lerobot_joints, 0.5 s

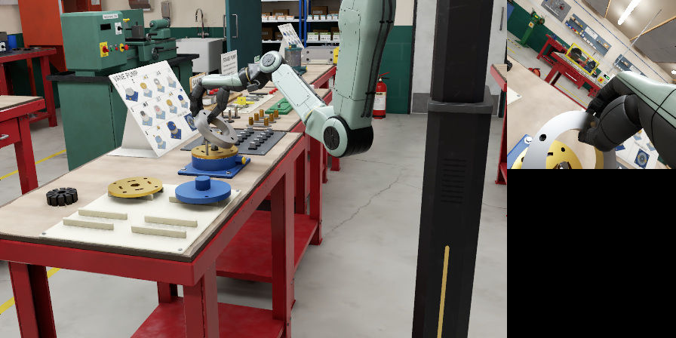R joints 39 3 117 43 -67 -40, 589 -198 159, 49 3 -87, 87 7 49, 22, tips 20 30 149, 26 71 149, 5 71 148, -16 67 145. Torso joints 709. Base. Camera -105 1245 490, 33 -89 -30, -94 -34 -2
{"j1.pos": 38.8, "j2.pos": 2.6, "j3.pos": 116.8, "j4.pos": 42.9, "j5.pos": -67.1, "j6.pos": -40.5, "grip.pos": 20, "thumb_x.pos": 20.0, "thumb_y.pos": 29.5, "thumb_z.pos": 149.4, "index_x.pos": 26.2, "index_y.pos": 71.0, "index_z.pos": 148.8, "middle_x.pos": 5.2, "middle_y.pos": 71.2, "middle_z.pos": 147.6, "ring_x.pos": -15.8, "ring_y.pos": 66.9, "ring_z.pos": 144.7, "t1.pos": 709.4, "forward.pos": 0.0, "left.pos": 0.0, "turn_left.pos": 0.0}

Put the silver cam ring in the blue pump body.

{"j1.pos": 34.9, "j2.pos": 8.6, "j3.pos": 115.4, "j4.pos": 31.9, "j5.pos": -78.0, "j6.pos": -32.3, "grip.pos": 6, "thumb_x.pos": 23.9, "thumb_y.pos": 74.5, "thumb_z.pos": 131.3, "index_x.pos": 26.2, "index_y.pos": 50.0, "index_z.pos": 140.0, "middle_x.pos": 6.1, "middle_y.pos": 63.1, "middle_z.pos": 144.0, "ring_x.pos": -15.8, "ring_y.pos": 67.1, "ring_z.pos": 144.8, "t1.pos": 709.6, "forward.pos": 0.0, "left.pos": 0.0, "turn_left.pos": 0.0}
